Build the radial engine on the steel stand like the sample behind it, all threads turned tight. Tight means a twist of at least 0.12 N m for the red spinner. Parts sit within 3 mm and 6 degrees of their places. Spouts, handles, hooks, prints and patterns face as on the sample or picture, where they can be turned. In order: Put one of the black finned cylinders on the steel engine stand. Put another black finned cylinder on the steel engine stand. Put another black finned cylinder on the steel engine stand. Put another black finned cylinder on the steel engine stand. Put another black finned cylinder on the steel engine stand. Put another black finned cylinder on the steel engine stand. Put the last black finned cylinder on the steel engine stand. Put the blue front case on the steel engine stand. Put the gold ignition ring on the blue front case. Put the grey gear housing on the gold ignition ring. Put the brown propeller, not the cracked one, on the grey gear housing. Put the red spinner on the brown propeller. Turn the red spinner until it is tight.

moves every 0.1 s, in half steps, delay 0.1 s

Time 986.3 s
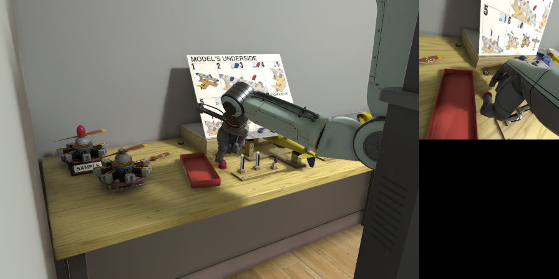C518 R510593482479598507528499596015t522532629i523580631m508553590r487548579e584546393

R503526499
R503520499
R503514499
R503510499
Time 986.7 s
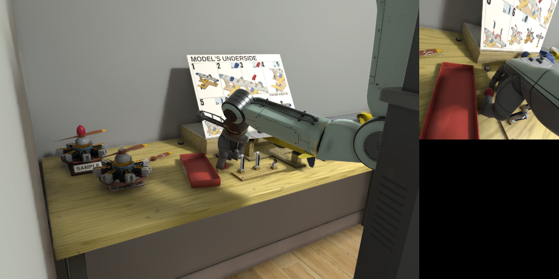C518 R511598482480598506528500596015t522532629i523580631m508553590r487548579e584546393

R501506498
hold
R500500500
hold
Rt500502500i500498500
Rt500505500i500495500
Ri500495500
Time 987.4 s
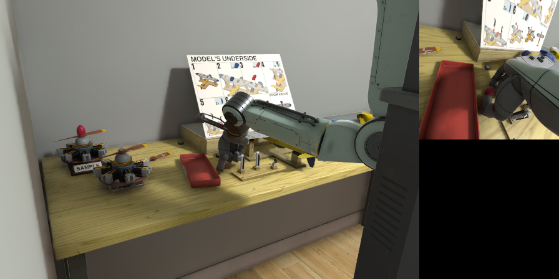C518 R511600482480598506528500596014t522533629i523580631m508553590r487548579e584546393

Ri501495500
Rt500499499i500498499m500500499
Rt501502498i501496498m500500497r500501498
Rt501505497i501494496m500499496r500500496
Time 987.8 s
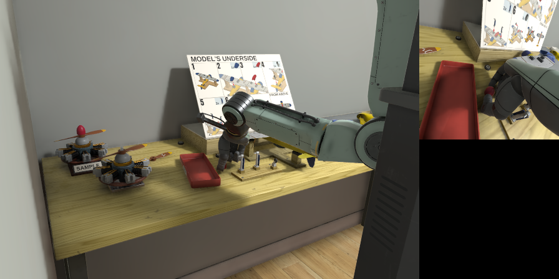C518 R511599482480598506528500596010t522535629i523576631m508553590r487548579e584546393

Ri501495497m500500496
Rt501507498i501494498m500500496r500500497
Rm500500496r500500497
Rt500506498m500500496r500500497
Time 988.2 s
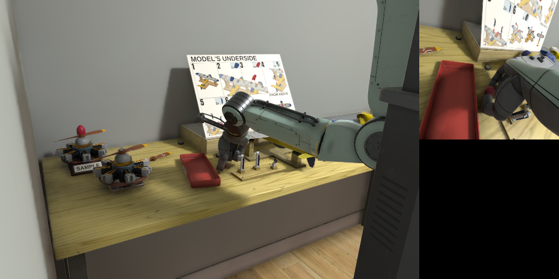C518 R511600482480598506528500596009t523536628i524575630m508552584r487548575e584546393

Rm500500496r500501497
Rm500500496r500501497
hold
R500498500m500501497r500501497
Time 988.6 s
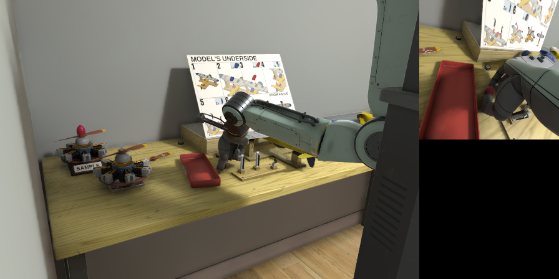C518 R511600482480598506528500596009t522536628i524575631m508552579r487549571e584546393

R498490499
R496478498
R488460496502498501500m500501499r500502499
R479444492504496502500
